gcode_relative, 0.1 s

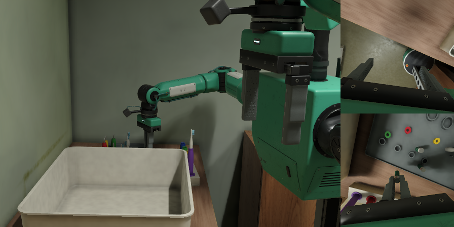R 401 -540 112, 0 -1 -100, 35 -94 1, 12. L 432 488 474, 0 0 -100, 0 -100 0, 110. Base. Camera 685 968 606, -23 -95 -23, -97 23 2

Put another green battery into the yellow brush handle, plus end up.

T1 G91 G1 X-22.4 Y2.6 Z6.2 A0.0 B0.0 C0.0 S8.2
